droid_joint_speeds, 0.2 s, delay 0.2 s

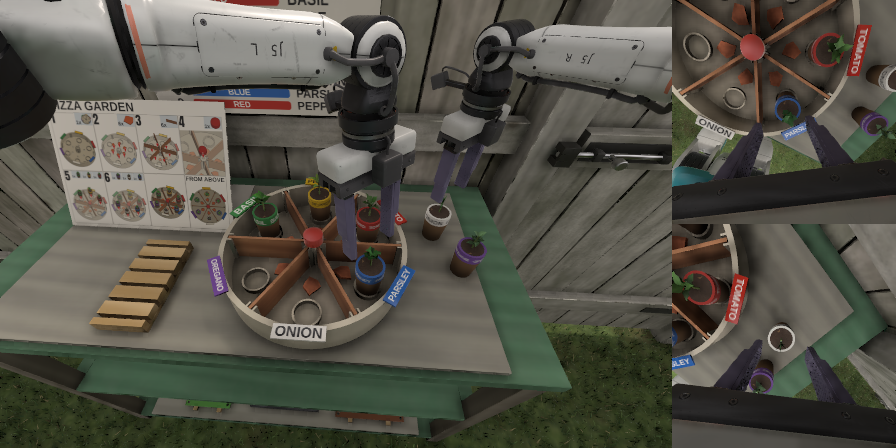R joints 107 34 -115 64 -71 83 -6, 586 -289 158, 0 0 -100, 52 -85 0, 69. L joints 110 -3 -106 70 -57 80 99, 436 -87 188, -12 -8 -99, 52 -85 0, 69. Torso joints 374. Base. Head -5 46. Camera 150 -7 524, 69 -6 -72, -9 -100 0

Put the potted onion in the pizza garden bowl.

[-0.23, 0.00, -0.03, -0.01, -0.08, -0.23, 0.00, 0.46, 0.17, 0.69, -0.10, 0.81, -0.13, -0.07, 0.07, 0.46, 0.000, 0.000, 0.000, 0.00, 0.00, 0.00]
